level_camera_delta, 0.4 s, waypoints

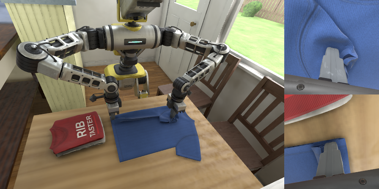R -101 598 513, 2 100 -5, -33 5 94, 0. L 222 598 553, 1 100 -4, 33 -4 -94, 0. Base. Camera 1395, 6 64 77, 100 -9 0

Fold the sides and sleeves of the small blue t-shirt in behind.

R502501495500500500513 L502501494500500500521 B500500500
